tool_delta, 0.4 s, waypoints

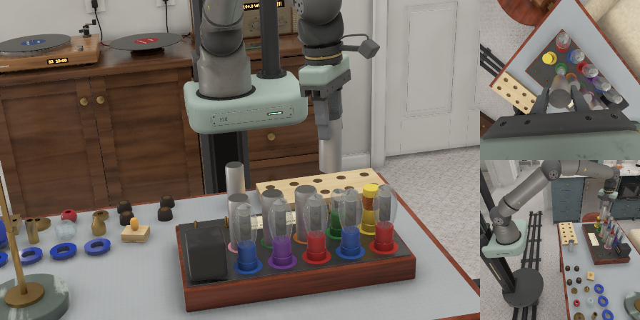R 133 419 1094, 7 100 -4, -52 0 -86, 42. Base. Camera 675, -3 39 92, 100 7 0

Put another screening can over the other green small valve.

R515504524500501500496 B500500500
